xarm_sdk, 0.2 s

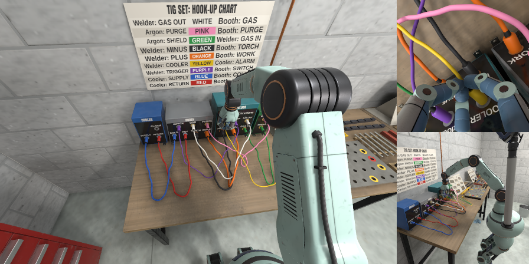R 590 -28 137, 14 -3 -99, 92 38 12, 0, tips 0 -6 147, 11 4 146, -5 2 148. Base. Head -8 46. Camera 50 199 685, 69 -10 -72, -14 -99 0
arm.set_servo_cartesian([590.5, -28.2, 137.1, 173.1, 4.4, 111.7])
arm.set_gripper_position(0)
arm.move_thumb(0.0, -5.9, 147.2)
arm.move_index(10.7, 4.0, 146.3)
arm.move_middle(-5.4, 1.7, 148.4)
base.move(0.0, 0.0, 0.0)
head.move(-7.9, 46.0)

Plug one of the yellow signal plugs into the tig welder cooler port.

arm.set_servo_cartesian([588.1, -27.9, 138.1, 172.6, 4.6, 111.6])
arm.set_gripper_position(229)
arm.move_thumb(0.0, 22.5, 127.6)
arm.move_index(-21.1, -12.4, 119.6)
arm.move_middle(30.4, -17.8, 114.7)
base.move(0.1, 0.0, 0.0)
